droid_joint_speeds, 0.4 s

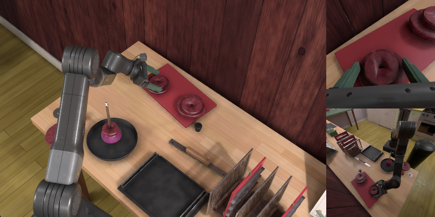R joints -24 65 71 -69 52 -58, 756 110 44, 51 -58 -64, -75 -66 0, 88. Torso joints 471. Base. Camera -244 -587 1420, 51 34 -79, 56 -83 0

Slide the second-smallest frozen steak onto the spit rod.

[0.00, 0.00, 0.00, 0.00, 0.00, -0.01, 0.57, 0.000, 0.000, 0.000, 0.000]
